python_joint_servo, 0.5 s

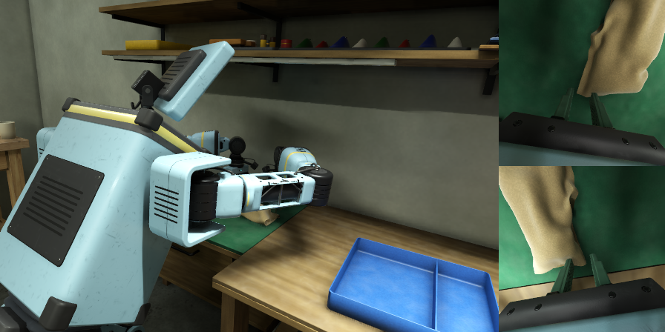R joints 119 32 -85 80 91 -92 -42, 591 -182 35, -7 5 -100, 100 0 -7, 32. L joints 121 8 -87 60 91 -91 -42, 610 31 36, -6 -4 -100, -100 8 6, 31. Torso joints 319. Base. Camera -428 -712 513, 81 53 -27, 56 -83 5
right.servo_j([2.075, 0.553, -1.488, 1.395, 1.589, -1.612, -0.729])
right.gripper.move(0.032)
left.servo_j([2.104, 0.133, -1.522, 1.054, 1.588, -1.589, -0.727])
left.gripper.move(0.031)
torso.move(0.319)
base.move(0.000, 0.000, 0.000)

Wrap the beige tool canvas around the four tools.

right.servo_j([2.070, 0.553, -1.512, 1.393, 1.589, -1.584, -0.731])
left.servo_j([2.085, 0.132, -1.527, 1.053, 1.576, -1.573, -0.730])
